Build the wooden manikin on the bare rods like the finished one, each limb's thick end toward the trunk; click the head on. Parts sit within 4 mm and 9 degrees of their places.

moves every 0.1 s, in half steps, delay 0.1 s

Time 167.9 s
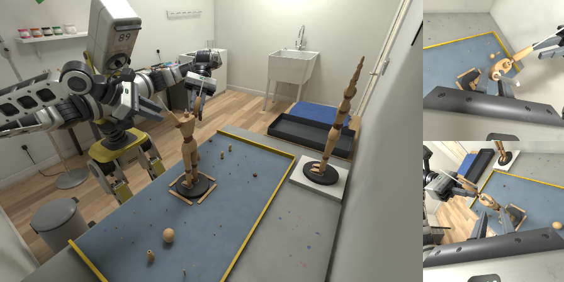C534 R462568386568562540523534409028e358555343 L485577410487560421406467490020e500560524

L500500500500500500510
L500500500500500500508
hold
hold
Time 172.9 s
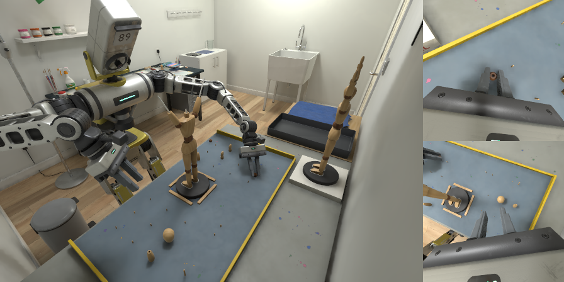C534 R448604350550587500499500400028e349563342 L545657414511574434401500484017e504594510

L496436499502500500500
L491418496503500497500e506446509
L486406495505500497500
R500500500 L484400496507500496500
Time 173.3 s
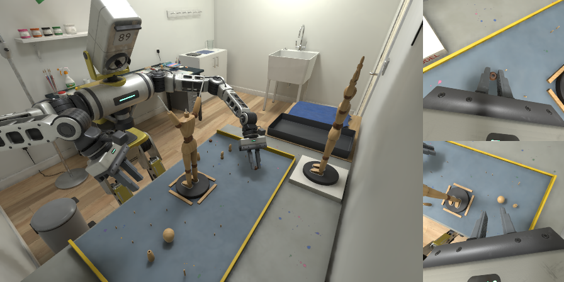C534 R448603350550587500499500400028e349563342 L544642414513575435401502483017e504583512

L484398494507500496500
L484398494507500496500
L484398494507500496500
L484396494507500496500
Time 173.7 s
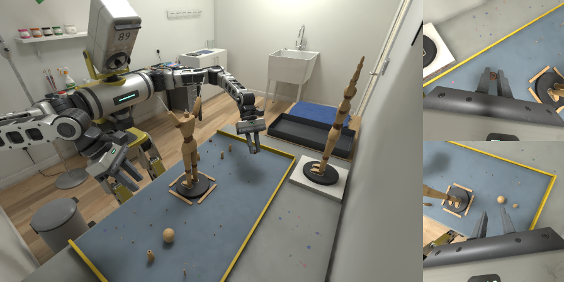C534 R448604350550587500499500400028e349563342 L541619413515578440402506483017e504572512

L484396494507500494500
L484398494505500495500e490444486
L484398494505500497500
L484398494507500496500
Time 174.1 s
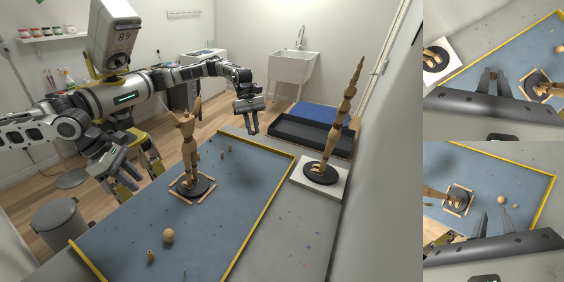C534 R448604350550587500499500400028e349564342 L537596412518580443402511484017e502560509

L484398494507500496500
L482400494507500496500
L477400491507500494500
L470402489507500494500
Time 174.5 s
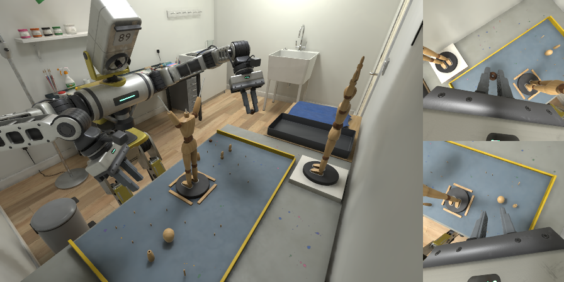C534 R448603350550587500499500400028e349563342 L533574410521583448402515484017e499549503

L461408483509500494500
L450416480509500494500
L434428473509500494500
L422442470507500494500
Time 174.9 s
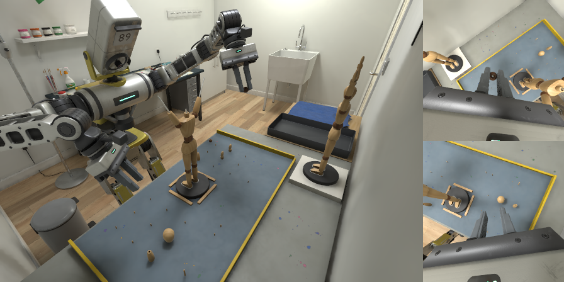C534 R448604350550587500499500400028e349563342 L523554407525585453403520485017e492538494

L415462465507500494500
L411478464507500496500e460462465
L406490461507500496500
L404496462507500494500
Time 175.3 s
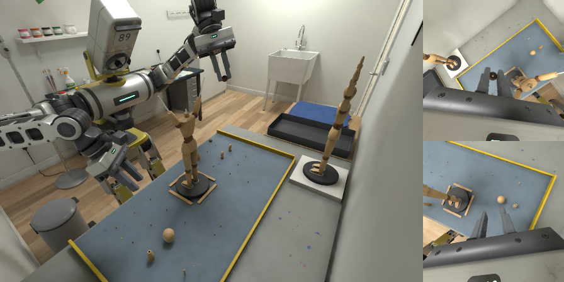C534 R448604350550587500499500400028e349564342 L504547399528586458404525487017e483530486

L404500462507502494500
L404502462507500496500
L404500462505500497500
L406500461505500497500
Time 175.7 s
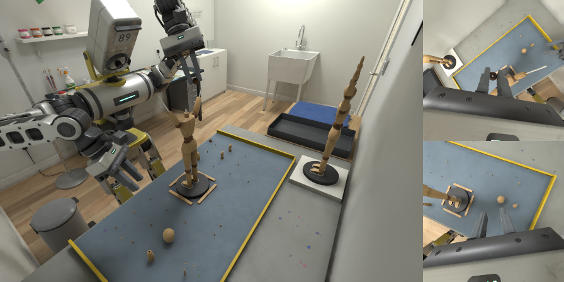C534 R448604350550587500499500400028e349564342 L483547391532587463405529488017e474526476

L413500464505500497500
L422502468505500497500
L441500478503502497500
L464500486
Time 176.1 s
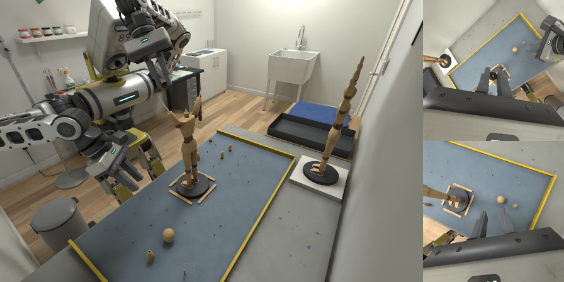C534 R448604350550587500499500400028e349564342 L464547383534588466406533490017e463524467

L484500494502500500500
hold
hold
hold
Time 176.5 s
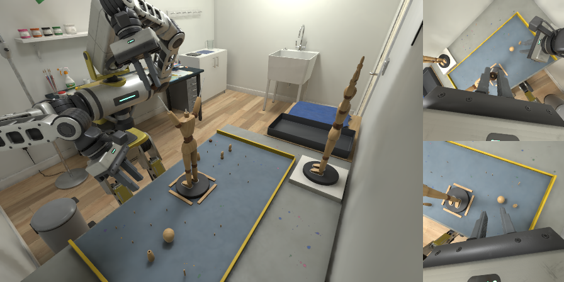C534 R448604350550587500499500400028e349564342 L461547382535588467406533490017e461524465

hold
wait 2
L500500498
L502502493
L504504491
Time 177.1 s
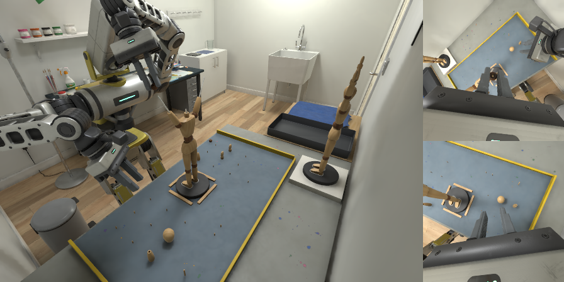C534 R448604350550587500499500400028e349564342 L461547382534588467406533490017e460524464

L503506489
L503504489
L502504491
L502506491502500500500
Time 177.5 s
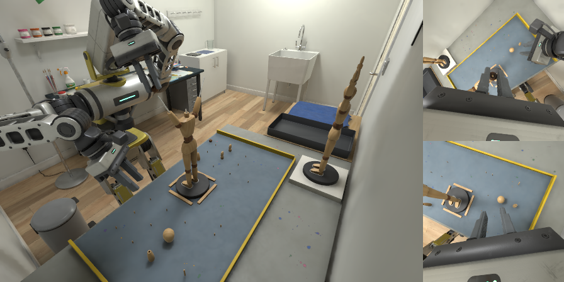C534 R448604350550587500499500400028e349564342 L462548379534588467406533490017e460525463

L504506491
L504506493
L503506495
L504508499
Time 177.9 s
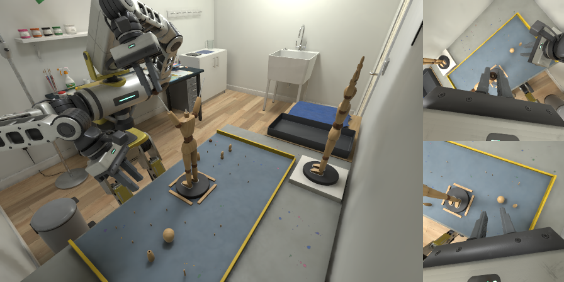C534 R448604350550587500499500400028e349564342 L462549378535588468406533490017e459526461

L503510503
L503510505
L503510505
L503508503
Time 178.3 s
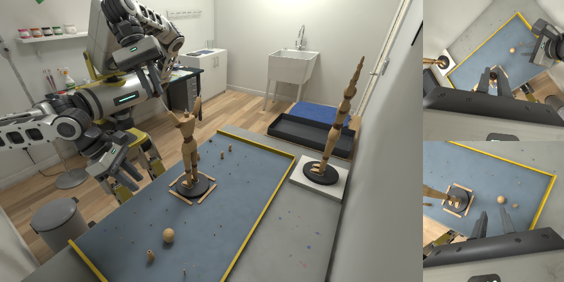C534 R448604350550587500499500400028e349564342 L463551378535588468406533490017e461526462

hold
hold
hold
L504514507500500500508
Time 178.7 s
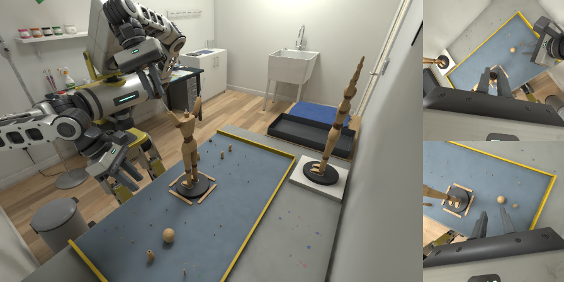C534 R448604350550587500499500400028e349564342 L463552379535588468406533490017e462526463

L508532515
L515546521
L516552523
L513546519
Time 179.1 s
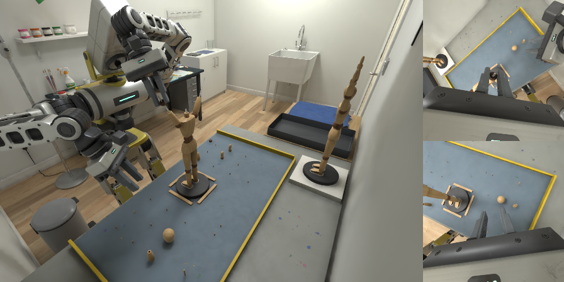C534 R448604350550587500499500400028e349564342 L466561383535588468406533490017e469527468

L508532515
L504516507
hold
hold
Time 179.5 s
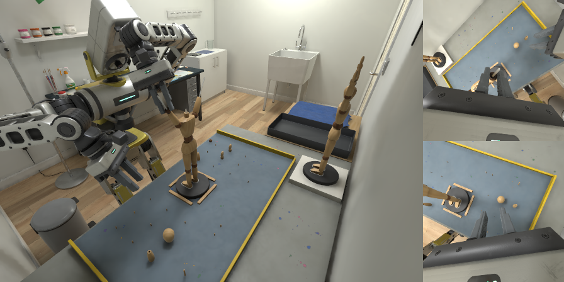C534 R448604350550587500499500400028e349564342 L467565385535588468406533490017e472528469

hold
L500500500500500500510
L500500500500500500508
hold
hold
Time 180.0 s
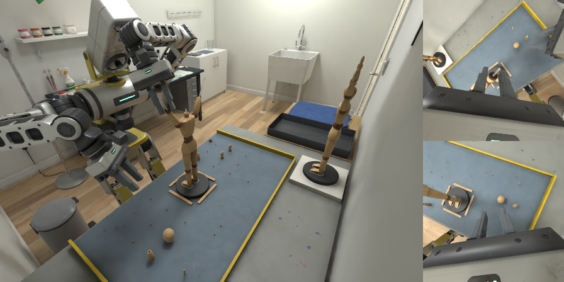C534 R448604350550587500499500400028e349564342 L467565385535588468406533490025e472528469

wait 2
L493484506
L487468515
L491464537e498476533
L500474560499500502500
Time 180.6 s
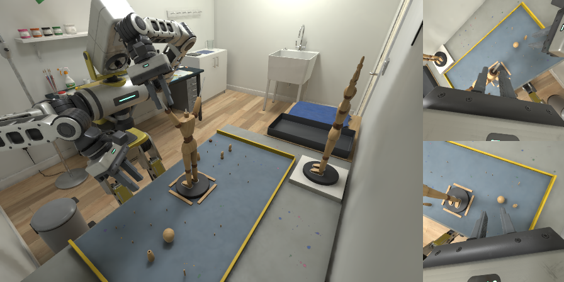C534 R448604350550587500499500400028e349563342 L465560389535588468406533490025e471525473

L517500576497500505500
L529528585496498507508
L536542588496498507500
L539544589498500507500
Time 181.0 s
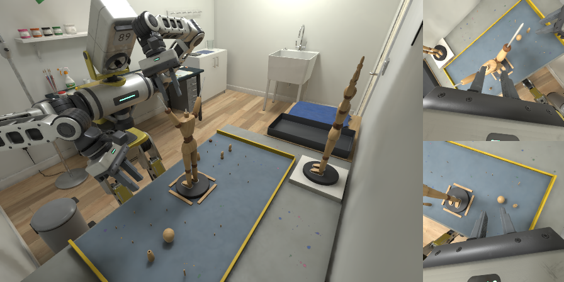C534 R448604350550587500499500400028e349563342 L471564407531588465405529488033e482527491

L537542590498500507500
L537542590498498507500e533538599
L537542590498498507500e525544601
L536542588498500507500e521552602
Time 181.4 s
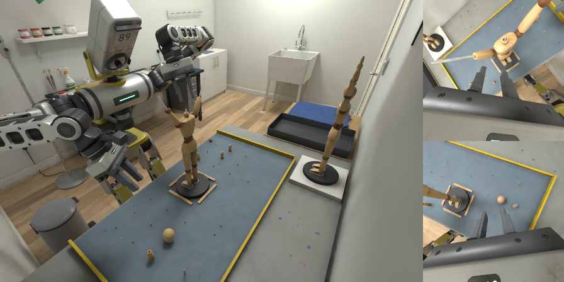C534 R448604350550587500499500400028e349564342 L479573426527589463404524487033e490536514

L536548588498500507500
L534552586498498507500
L531556583498498507500
L528562580495500505500
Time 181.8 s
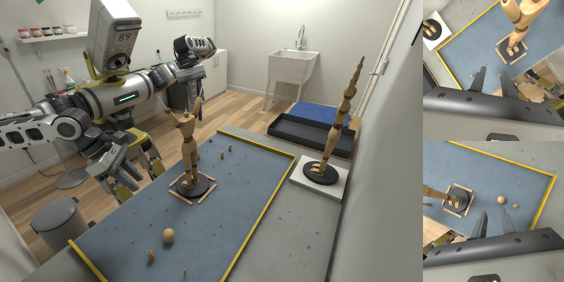C534 R448604350550587500499500400028e349563342 L487585445523589460403519486033e492551536

L525568576495500505500
L522572573498498507500
L519578567498498507500
L513584563498498507500
